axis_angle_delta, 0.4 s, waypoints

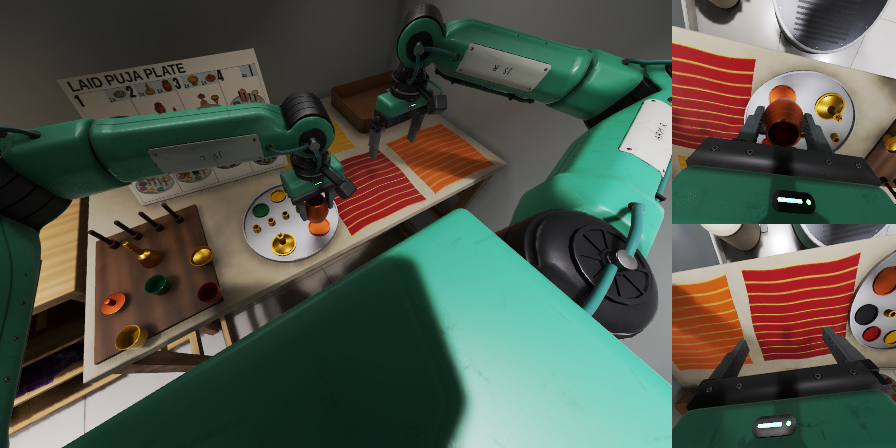R 430 -399 907, 0 0 -100, 0 100 0, 110. L 396 -163 850, 0 0 -100, 1 100 0, 56. Base. Head -32 57. Camera 113 -40 1260, 46 -28 -84, -53 -85 0

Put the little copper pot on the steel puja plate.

right position: 0.0 0.0 0.0
left position: 0.0 -0.3 -3.5; rotation: -0.98 -0.17 0.03 0.2; gripper: 5.1
base: 0.0 0.0 0.0
